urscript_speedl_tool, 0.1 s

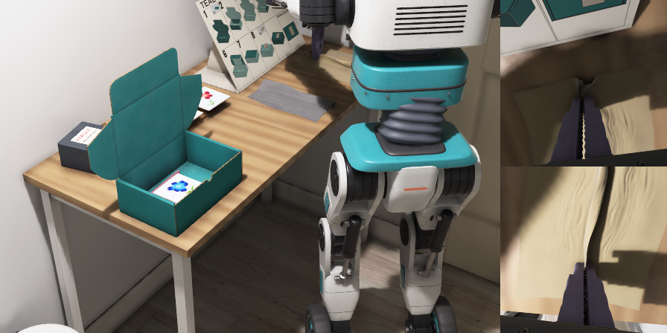R 351 1093 2132, 0 100 0, 59 0 81, 2. L 222 1093 2229, 1 100 0, 59 -1 81, 4. Base. Camera 1106, 0 57 82, 100 0 0

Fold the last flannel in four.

speedl(in_tool([0.000, 0.000, 0.000, 0.00, 0.00, 0.00]), a=5) # right
rq_move(255) # right
speedl(in_tool([0.000, 0.000, 0.000, 0.00, 0.00, 0.00]), a=5) # left
rq_move(214) # left
set_base([0.000, 0.000, 0.00])
